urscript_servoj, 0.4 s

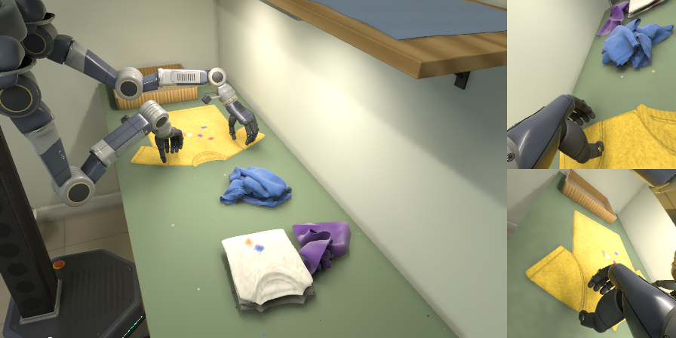R joints -14 16 -11 96 27 -83 -40, 420 29 816, 0 0 -100, 37 93 0, 45, tips 15 17 124, 21 76 126, 4 77 125, -12 77 122, -27 80 109. L joints -5 60 -1 26 29 -60 -50, 697 62 816, 0 0 -100, -67 74 0, 45, tips 15 -17 124, 21 -76 126, 4 -77 125, -12 -77 122, -27 -80 109. Torso joints 567. Base. Camera 353 -1200 1563, 25 79 -56, 96 -29 1
servoj([-0.2419, 0.2805, -0.1871, 1.6770, 0.4740, -1.4557, -0.6921]) # right
rq_move(135) # right
set_thumb([0.015, 0.017, 0.124]) # right
set_index([0.021, 0.076, 0.126]) # right
set_middle([0.004, 0.077, 0.125]) # right
set_ring([-0.012, 0.077, 0.122]) # right
set_little([-0.027, 0.080, 0.109]) # right
servoj([-0.0912, 1.0557, -0.0243, 0.4579, 0.5031, -1.0550, -0.8739]) # left
rq_move(136) # left
set_thumb([0.015, -0.017, 0.124]) # left
set_index([0.021, -0.076, 0.126]) # left
set_middle([0.004, -0.077, 0.125]) # left
set_ring([-0.012, -0.077, 0.122]) # left
set_little([-0.027, -0.080, 0.109]) # left
set_torso([0.567])
set_base([0.000, 0.000, 0.0000])

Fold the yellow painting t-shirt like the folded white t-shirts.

servoj([-0.2401, 0.2684, -0.1871, 1.6589, 0.4745, -1.4301, -0.7076]) # right
set_index([0.021, 0.076, 0.125]) # right
servoj([-0.0926, 1.0597, -0.0199, 0.4182, 0.5099, -1.0242, -0.8949]) # left
set_index([0.021, -0.076, 0.125]) # left
set_base([0.000, 0.000, 0.0002])
